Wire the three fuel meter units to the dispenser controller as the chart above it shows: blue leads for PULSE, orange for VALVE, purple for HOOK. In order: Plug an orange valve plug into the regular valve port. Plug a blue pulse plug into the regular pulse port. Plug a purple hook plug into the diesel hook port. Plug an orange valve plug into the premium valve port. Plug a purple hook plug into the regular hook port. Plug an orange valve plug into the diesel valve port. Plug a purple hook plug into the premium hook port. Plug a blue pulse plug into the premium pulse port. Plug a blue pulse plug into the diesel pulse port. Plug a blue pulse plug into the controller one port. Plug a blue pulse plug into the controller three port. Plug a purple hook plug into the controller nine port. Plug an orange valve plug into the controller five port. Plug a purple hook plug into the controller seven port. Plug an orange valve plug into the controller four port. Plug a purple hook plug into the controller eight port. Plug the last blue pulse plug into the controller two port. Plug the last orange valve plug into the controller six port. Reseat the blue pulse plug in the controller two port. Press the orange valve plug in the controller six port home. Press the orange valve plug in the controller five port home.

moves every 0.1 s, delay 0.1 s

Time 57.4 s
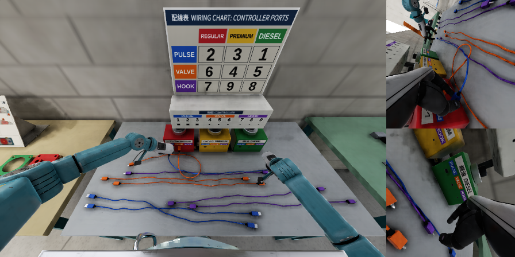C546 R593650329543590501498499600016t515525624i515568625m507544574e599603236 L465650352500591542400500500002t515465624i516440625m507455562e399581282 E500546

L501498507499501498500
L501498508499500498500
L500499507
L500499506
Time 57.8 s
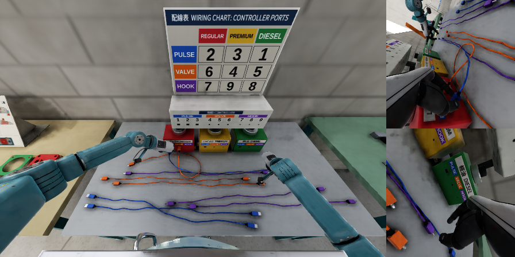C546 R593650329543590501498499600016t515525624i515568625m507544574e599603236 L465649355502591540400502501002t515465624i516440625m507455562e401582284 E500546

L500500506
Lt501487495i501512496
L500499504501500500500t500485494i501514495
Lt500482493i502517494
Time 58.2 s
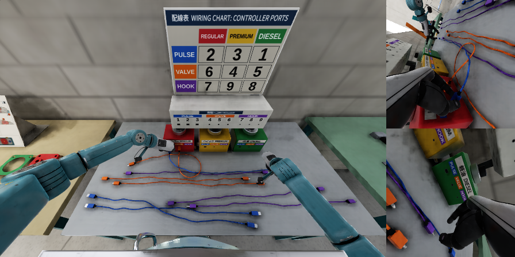C546 R593650329543590502498499600016t515525624i515568625m507544574e599603236 L466649355502592540400502501002t517465624i516440625m507455562e402582285 E500546

Lt500480492i503519493
Lt501478491i504522491
L499500503t501475490i505524490
L498500501
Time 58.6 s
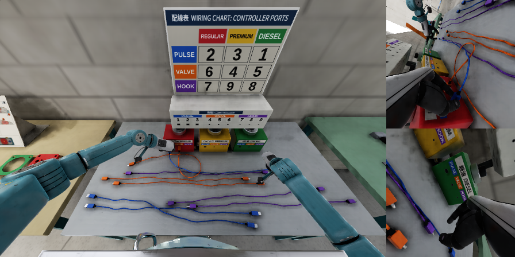C546 R593650329543590502498499600016t515525624i515568625m507544574e599603236 L466649355502592540400502501001t517464624i516440625m507455562e402582285 E500546

L497499500
L497499501
L499499501t500483493i503518493
L500499501t500490497i502512497
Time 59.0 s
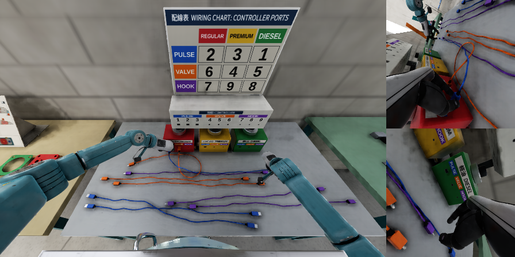C546 R593650329543590501498499600016t515525624i515568625m507544574e599603236 L465649355502591540400502501001t515463624i515440625m507455562e401581284 E500546

L501499501
L502500501i502512496
L502501501t500488496i502514495
L502502501t500489496i502512496
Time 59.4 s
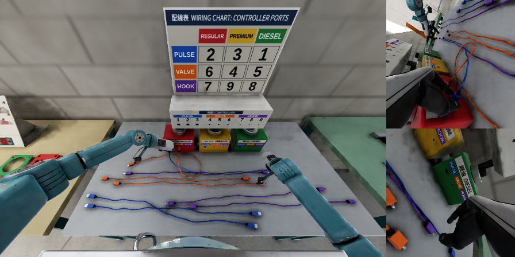C546 R593650329543590501498499600016t515525624i515568625m507544574e599603236 L465649356502591541400502501002t516465624i515440626m507455562e401581284 E500546

L501502500
L500502500t500486495i503514495
L498502501t499488496i502511496
L497501501
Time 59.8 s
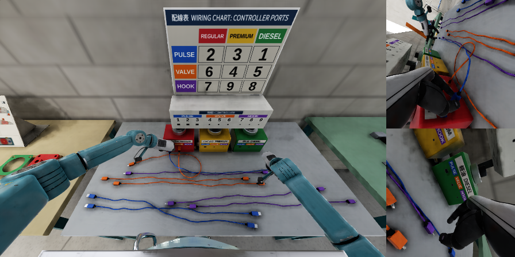C546 R593650329543590501498499600016t515525624i515568625m507544574e599603236 L465650356502591541400502501002t516465624i516440626m507455562e402582284 E500546

L498500501t499489496e498496502
L500499501t500486495i502514495e499496503
L501498502t501484494i503517494
Lt501482493i503519493
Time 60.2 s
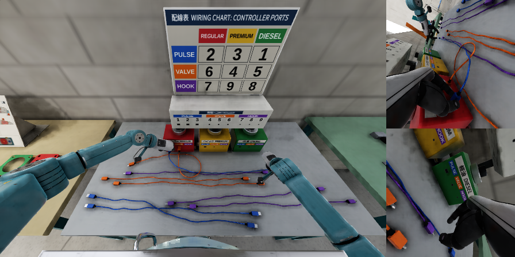C546 R593650329543590501498499600016t515525624i515568625m507544574e599603236 L465649356502591541400502501002t515464624i516440625m507455562e401581285 E500546

L500499503t501479492i503521492
L500500502t501477490i503524490
Lt501476490
Li504525489
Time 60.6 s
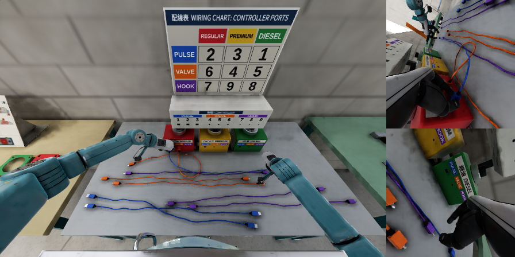C546 R594650329543590501498499600016t515525624i515568625m507544574e599603236 L465649356502591541400502501001t517464624i521440626m507455562e401581285 E500546

Lt501476490i500524489
L501500500
hold
Lt503474488i505526488
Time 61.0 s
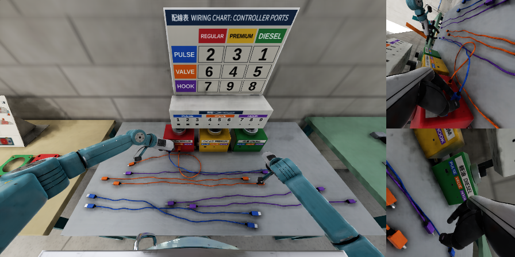C546 R593650329543590501498499600016t515525624i515568625m507544574e599603236 L465649356502591540400502501001t515464624i516440625m507455562e401581285 E500546

L499500504500503500500t503473488i505527488
L499500506500506500500t503472487
L498500507500508500500i505527487
L498500507501507500500
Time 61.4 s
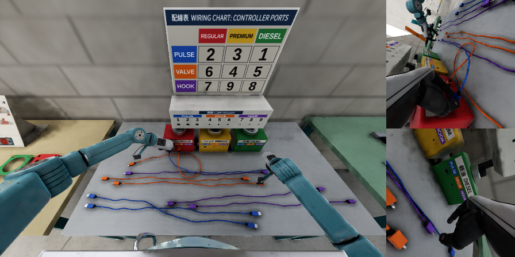C546 R593650329543590501498499600016t515525624i515568625m507544574e599603236 L465650357505592540400502508001t517463623i516440626m507455562e403581286 E500546

L499500507501506500500
L499500507501506500500
L498500508501506500500t500474488
L498500509500505500500
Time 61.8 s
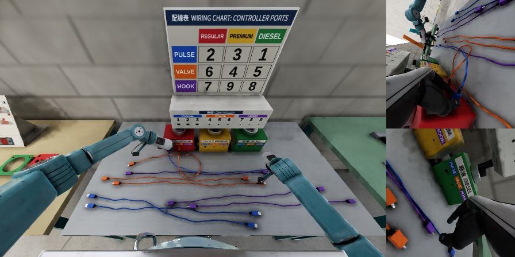C546 R593650329543590502498499600016t515525624i515568625m507544574e599603236 L465650358509592539402502518000t519463623i517440626m507455562e406582288 E500546

L498500509501505500500
L498500510501505500500
L499500509501504500500
L499500508501503500500t497475489i504529487
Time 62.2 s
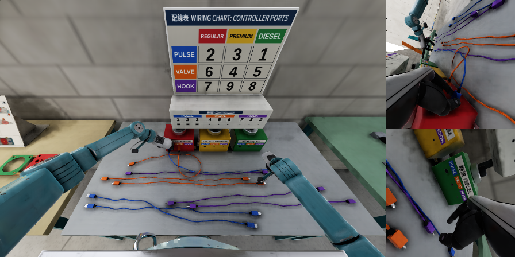C546 R593650329543590502498499600016t515525624i515568625m507544574e599603236 L464649360513592538403503525000t520462623i517439626m507455562e409581290 E500546

L499500508501502500500
hold
hold
Lt495477490i505530486
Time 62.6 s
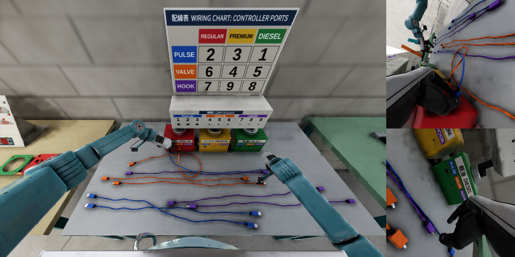C546 R593650329543590502498499600016t515525624i515568625m507544574e599603237 L465649360514592538404503527000t520461623i516438626m507455562e410581291 E500546

hold
R499507501t500501500i500498500 L499500505t497488496i502516495
R499519502499501501500t500506499i500492498m500500499 L499500501t501500500i501500500
R499527501t500502500i500497499m499500500 L499501499t500501500i501499500
R499526501t501507498i501493498m500500499 L500501499t500501500i501499500
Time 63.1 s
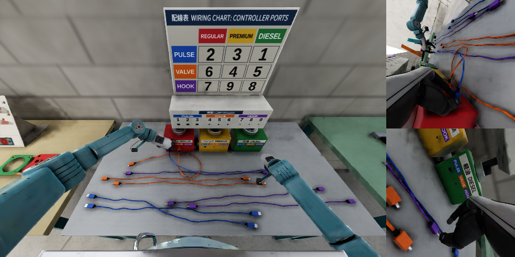C546 R593656329542591500499500600010t515529624i515563624m507544573e597604236 L464649359513591539404503527002t521462623i516436626m507455562e409581289 E500546

R499520500t500502501i500499501m500500501 L500501498t499502500i500499500
R499510500500500500500m500500501 Lt500503500i500498500
Rt499500501i499500501 L500494495t498510500i500494499m500501504
R500501500t500504500i500497500 L500483490t496510501i499495499m500502507
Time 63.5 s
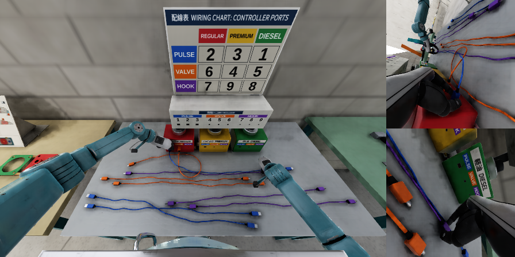C546 R593661329542591500499500600007t515531624i515562625m506544574e595605236 L464648357513591539404503527009t519468623i516432626m507456564e407581288 E500546

Rt500505500i500496500 L500474486i499498499m500501508
L500472485t497504501m500501507e476485494
Rt500504499i501496499 L500478489m500500502e483487497
R500502500t501515495i502485495m500500497 L500489495t499501500m500500502
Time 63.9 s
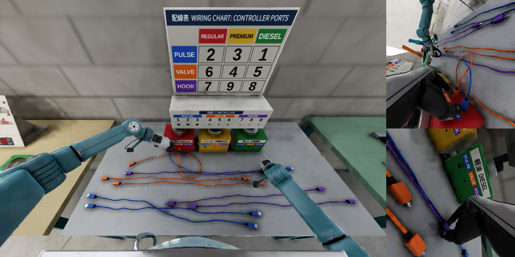C546 R593662329542591500499500600004t515533625i515560626m506544574e595605236 L464638353513591539404502526015t516474624i515431625m507457572e398576286 E500546

Rt502524490i504476490 Lm500500502
Rt503526489i505474489m500500497
Rm500500497
Rt504524490m500500497 Lm500499501
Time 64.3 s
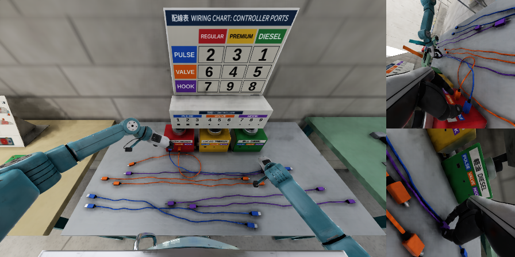C546 R593662329542591501499500600000t513536624i517559625m506544571e595605237 L464638352513591539404503527015t516475624i515431625m507457573e398576286 E500546

Rm500500497
Rt505525490m500500497
hold
Rm500500497 Le499496502
Le498492504
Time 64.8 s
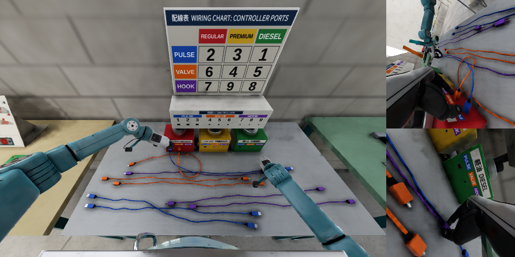C546 R593662329542591501499500600001t513535624i516559625m506544567e595606236 L464638352513591539404503527016t516475624i515431625m507456574e398576286 E500546

Rm500500497
R501496499500498501500 L501500496500497500500
R501488499500495501500 L502499492500493499500
R501483500500490503500m500501498 L502499486499489498500
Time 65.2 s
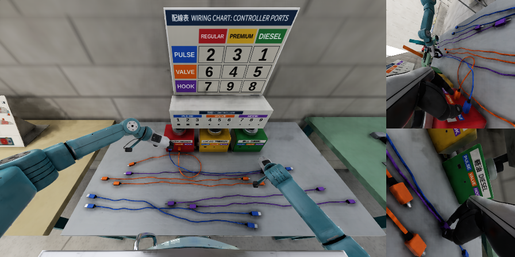C546 R593660329541591502496500600001t513536624i516559625m507544564e597604236 L465637351512591539402503522016t516475624i515431625m507456574e395574285 E500546

R501483500499485504500 L502500481499485497500
R501484500499482505500 L503500478500482497500
R501484500499482505500 L505499477500482496500
R501484501499482504500 L505499476500482496500
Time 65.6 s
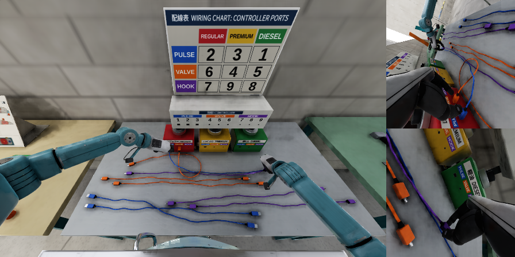C546 R593654329535593509475500597001t513536624i516559625m507545562e609595235 L465637343506591541400506501016t516475624i515431625m507456574e388573279 E500546

R500485502498481504500 L505499476500482497500
R500485502498481504500 L505499477501481497500
R501484503499482503500 L505499478501481497500e498524474
R500485504499482502500 L504499479501481498500
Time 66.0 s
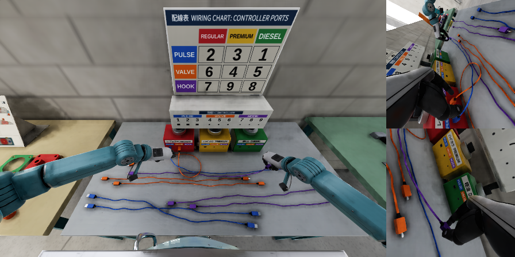C546 R593647330527595515450500587001t513536624i516559625m507545562e620583238 L467637333500591542404511475016t516475624i515431625m507456574e385581269 E500546

R500485505499481502500 L504499480501481499500
R500487508499481501500 L504500480501480500500
R500489510499481500500 L504501479501480500500
R499493512500481500500 L504502480501481500500
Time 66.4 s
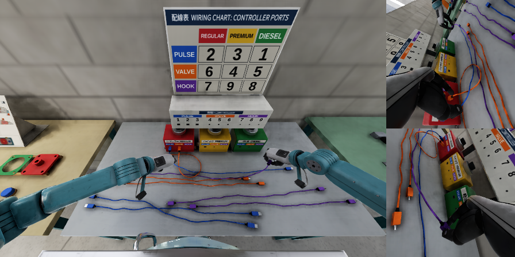C546 R592641333521596521428500570001t513536624i516559625m507545562e625574244 L469636324489590541415513449016t516475624i515431625m507456574e389592259 E500546

R499496514501481500500 L504503480500481501500
R499500514502482500500 L505503480500481501500
R499501515502482499500 L505504481500481502500
R499503514503481499500 L504505482499482502500
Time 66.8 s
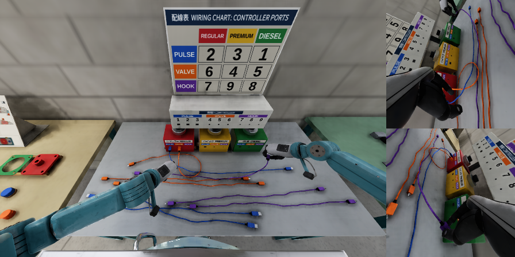C546 R592640339514595527412500548001t513536624i516559625m507545562e622576251 L470638315478590537432513428016t516475624i515431625m507456574e398602251 E500546

R499505514504481498500 L504506482498482502500
R500507513504482498500 L504507482498481502500e528516488
R500508512504482499500 L504508483498481502500
R501510511505482499500 L504509484498482502500
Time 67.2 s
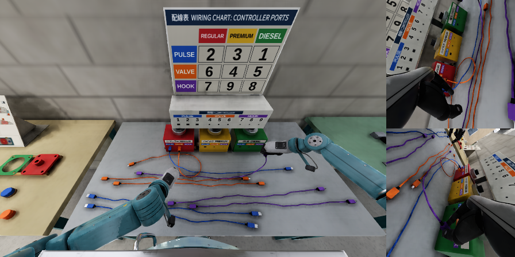C546 R591642345508593535403500523001t513536624i516559625m507545562e616580258 L471640308467591527454509412016t516475624i515431625m507456574e410609245 E500546

R501512510505483499500 L504510485497482501500
R500514511504487499500 L503511485497482501500
R500517512 L503511486497481501500
R500513509 L503511486497482501500
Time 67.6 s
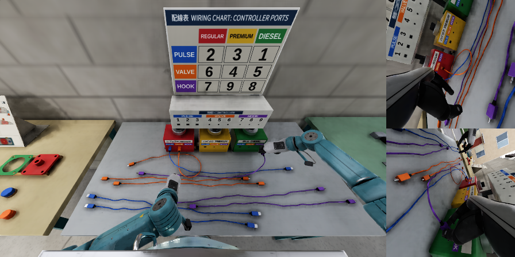C546 R591648350500591541400499501001t513536624i516559625m507545562e609584267 L472645300460591513479505402016t516475624i515431625m507456574e422613240 E500546

L503510486497482501500
L503509487497485501500
L502508489498490501500
R500501500 L501506493499495501500
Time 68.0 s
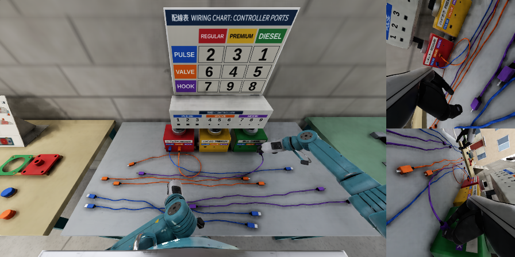C546 R591650352500591542400500501001t513535624i516559625m507545562e608584268 L473649294458591499503501400016t516475624i515431625m507456574e431615236 E500546

L500502497499498500500
hold
hold
R500499501500504500500
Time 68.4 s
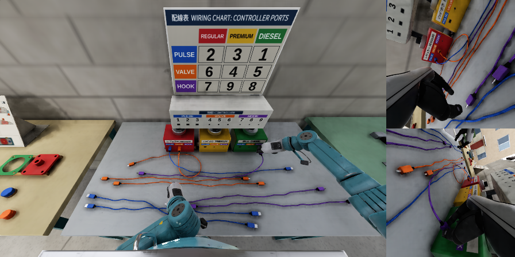C546 R591650352500591541400500501001t513535624i516559625m507545562e608584268 L473650293458591497507500400016t516475624i515431625m507456574e431615235 E500546

R500498503499508500500
R500498505499507500500
R500500506
R499500506
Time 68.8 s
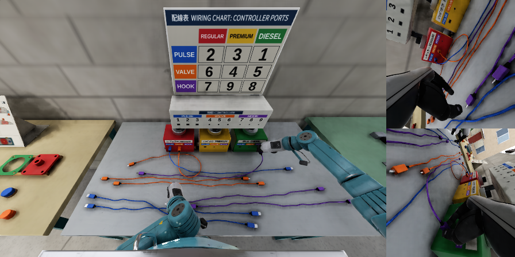C546 R591650353504591540400500510001t513535624i516559625m507545562e608584268 L473650293458591497506500400016t516475624i515431625m507456574e431615235 E500546

R500500506
hold
hold
hold
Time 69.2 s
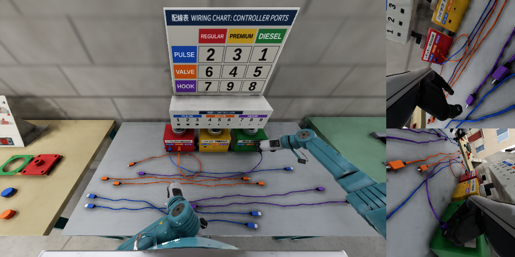C546 R591650355504591540400500510001t514535624i516559625m507545562e607584270 L473650293458591497506500400016t516475624i515431625m507456574e431615235 E500546

hold
R501500504500496500500t504528488i506472487
R502500506500493500500t504529487i506471486
R501500507501492500500
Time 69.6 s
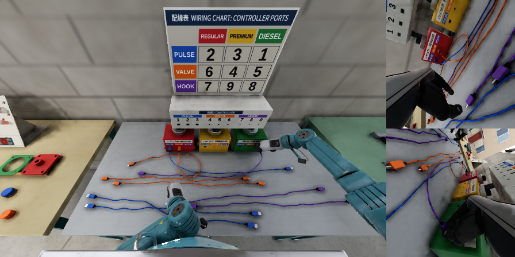C546 R592650356502592540400500504001t514536624i516559625m507545562e605583273 L473650293458591497506500400016t516475624i515431625m507456574e431615236 E500546

R501501506501492500500
R501500507500493500500
R501500508500493500500
R502501509501494500500
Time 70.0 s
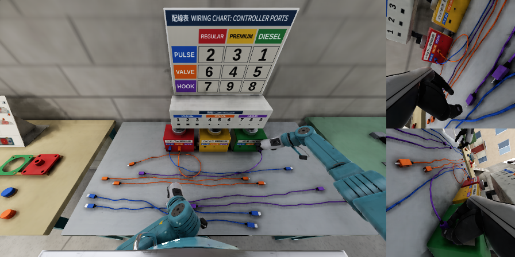C546 R592650357497592540400499495001t516536624i516559625m507545562e601581280 L473650293458591497506500400016t516475624i515431625m507456574e431615236 E500546

R502501509501494500500t500528488
R503501509501495499500t502528487
R501501509501495499500
R500501506
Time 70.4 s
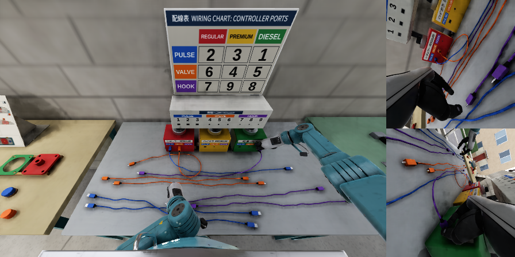C546 R592650359493591540401499485000t519538623i515560626m507545562e594576289 L473650293458591497506500400016t516475624i515431625m507456574e431615236 E500546

Re490492512
hold
hold
hold
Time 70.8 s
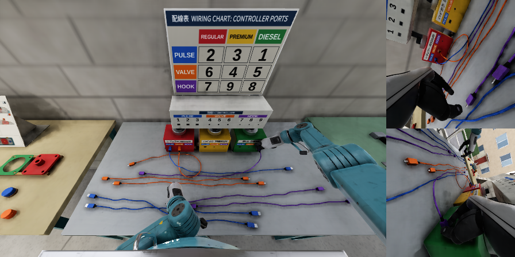C546 R592650359493591540401499484000t520538623i515561626m507545562e592574292 L473650293458591497506500400016t516475624i515431625m507456574e431615236 E500546

R501501501t499513495i503484494e508509490
R501501497t499500500i500499500e516518479
R501501496500500500500t500499500i500501500e513513482
Rt501499500i500501500e506505492
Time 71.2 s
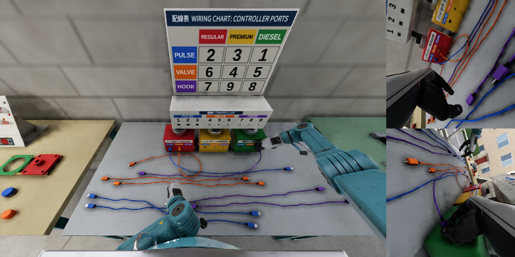C546 R592650358493591540401500484003t519536624i515563626m507545562e596578285 L473650293458591497506500400016t516475624i515431625m507456574e431615235 E500546

R500501497500500500500t501498500i500501500 L500500500
R500498497t501498500i500501500
R501488493t499491500i500506499m500499504
R500477489500501500500t497491501i500507499
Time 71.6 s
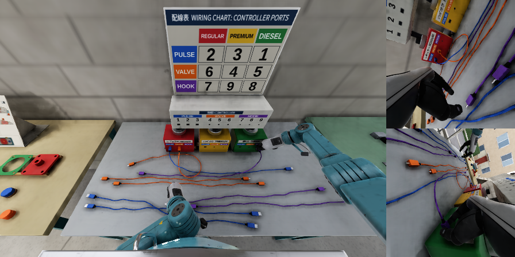C546 R592649356493591540401500484005t520534624i515564626m507545562e600580281 L473650293458591497506500400016t516475624i515431625m507456574e431615235 E500546

R499478488499507499500i500504499m500499508
R497484490498515498500t497496501
R495489492497518497500i500499500m500500506
R494491492497519498500i500499500m500500502
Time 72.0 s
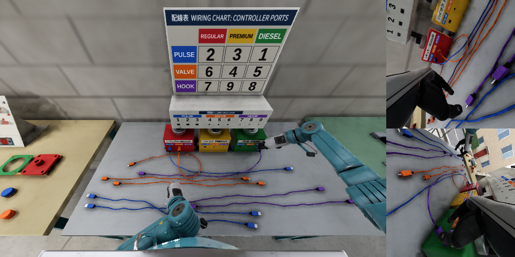C546 R592641352502592538400503498016t516526625i515570625m507543570e610583267 L473650293458591497506500400016t516475624i515431625m507456574e431615235 E500546

R492493492497519498500m500500502
R491494491497519498500m500500502
R490496491497519499500
R491498491497520499500
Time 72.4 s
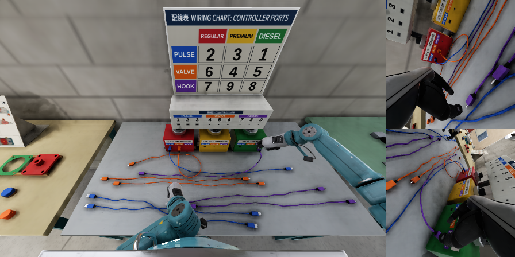C546 R589638348516593532404507526016t516525625i515569625m507543573e615582259 L473650293458591497506500400016t516475624i515431625m507456574e431615235 E500546

R490499491497520499500
R490499491497520499500
R490499490497519500500
R490499490497519500500
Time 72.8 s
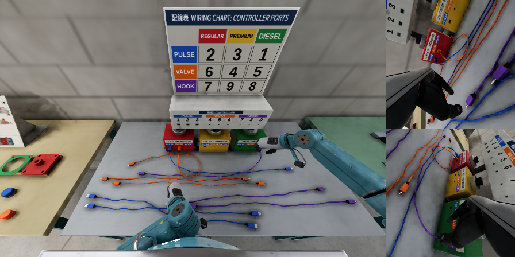C546 R585638344525594522415511552016t516525625i515569625m507543574e616583255 L473650293458591497506500400016t516475624i515431625m507456574e431615235 E500546

R490500490498520500500
R489500489498520500500
R488500488498520500500e490514493
R488500488499520500500
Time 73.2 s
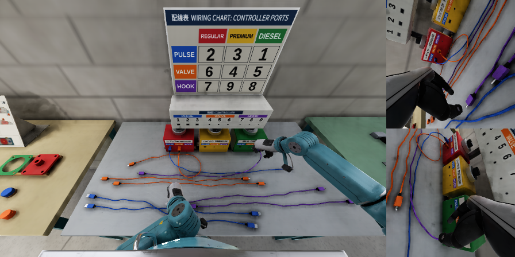C546 R581637339530595511433513574016t516525625i515569625m507543574e614587252 L473650293458591497506500400016t516475624i515431625m507456574e431615235 E500546

R487502487500520500500
R487503486501520500500
R486506484502520499500
R485508484503519498500
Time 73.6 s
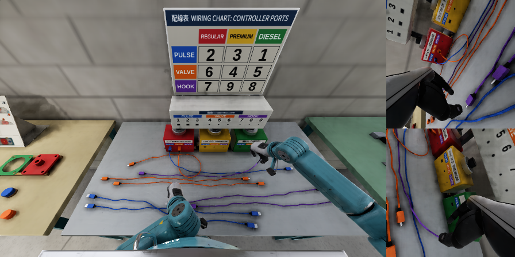C546 R576638333532595502458512590016t516525625i515569625m507543574e608594249 L473650293458591497506500400016t516475624i515431625m507456574e431615235 E500546

R485512483504519498500
R485515483505518497500
R485518483506517495500
R485519484507516494500
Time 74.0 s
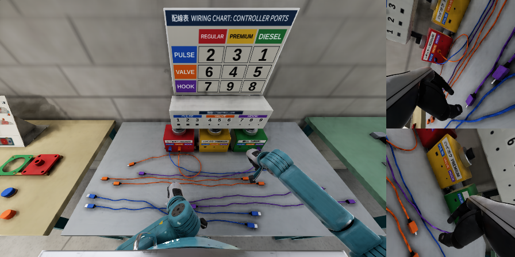C546 R569645325537593499487506599016t516525625i515569625m507543574e598603243 L473650293458591497506500400016t516475624i515431625m507456574e431615235 E500546

R487518486506513494500
R490514489504508495500
R494508494502504497500
R498503497
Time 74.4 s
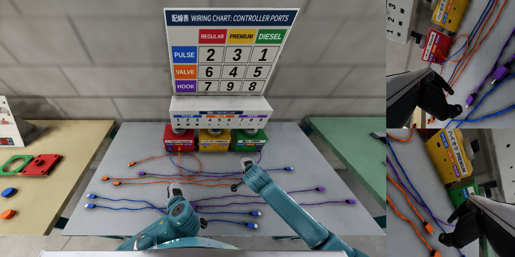C546 R565650320543591500501500600016t516525625i515569625m507543574e590608239 L473650293458591497506500400016t516475624i515431625m507456574e431615235 E500546

R500501499
hold
hold
R501512501t499503499
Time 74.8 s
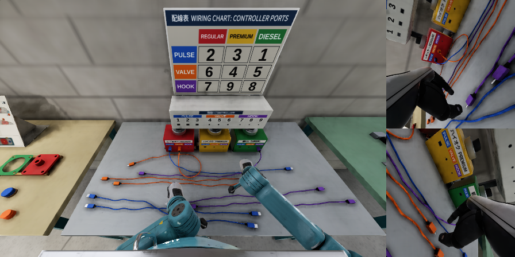C546 R565651320543590500501499600016t516525625i515569625m507543574e590608238 L473650293458591497506500400016t516475624i515431625m507456574e431615235 E500546

R501524502t500507498i501495499
R500527502t500501500i500498500
R500522501500500501500t500503500i500497500
R500514500t501509498i501491498m500500498
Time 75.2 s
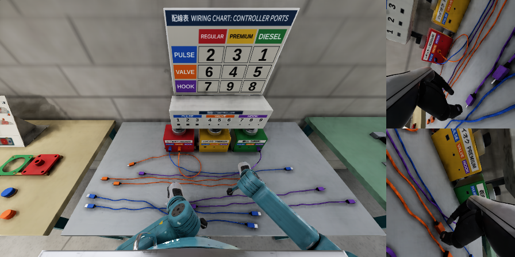C546 R565660320542591499501500600012t515528624i516566625m507543574e588609238 L473650293458591497506500400016t516475624i515431625m507456574e431615235 E500546

Rt500503500i500497500m500500501
R500501500t500502501i500498501
R500501500t499500500i499500500
Rt501512496i502488496m500500498
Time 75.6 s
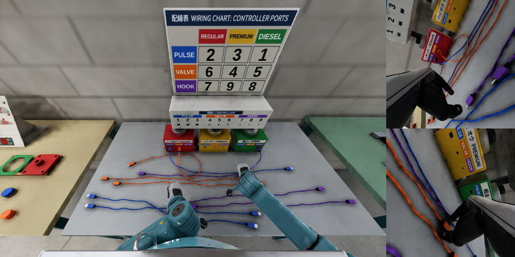C546 R565662320542591500501500600006t515532624i516563625m507543574e587609238 L473650293458591497506500400016t516475624i515431625m507456574e431615235 E500546

Rt502522492i503478492m500500497
Rt501513496i502487496m500500497
Ri502489497m500500497
Ri502488496m500500497
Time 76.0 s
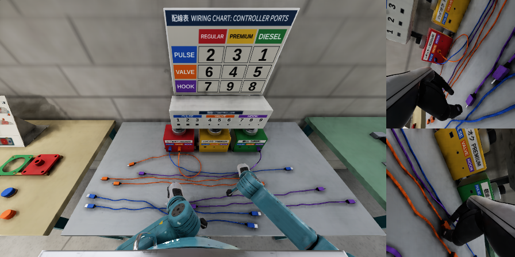C546 R565662320542591500501500600001t516535623i516560625m507543571e587609238 L473650293458591497506500400016t516475624i515431625m507456574e431615235 E500546

R500495500500498500500t501513496m500500497
R500487500500495500500t501514496i502486495m500500497
R500480500500490500500m500500497
R498477501500486500500t501515495i502485495m500500497
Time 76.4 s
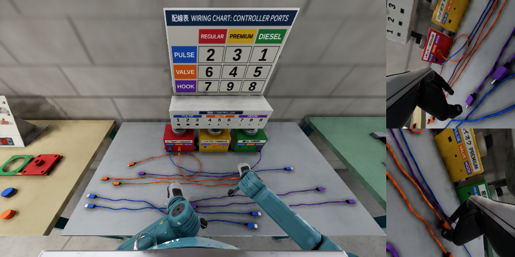C546 R565657321542591503494500600001t515535624i516560625m507544567e591607237 L473650293458591497506500400016t516475624i515431625m507456574e431615235 E500546

R495476502500483500500m500500497
R491478505500481500500t502516494i503484494m500500497e523486509
R488481507500481500500m500501498
R486483509500481500500t502518493i503482493m500501498
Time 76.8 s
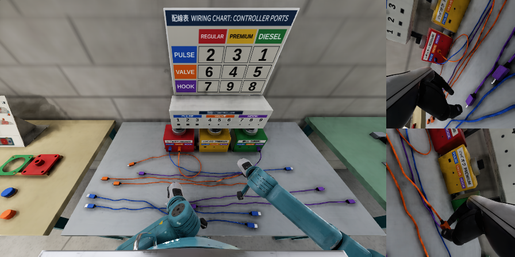C546 R561648323540591514468500595001t515536624i516560625m507544564e600602240 L473650293458591497506500400016t516475624i515431625m507456574e431615235 E500546

R484485511500481500500t502519493i503481492
R483486512500481500500
R483488512500482500500t502520492i504480492
R482491512499482501500
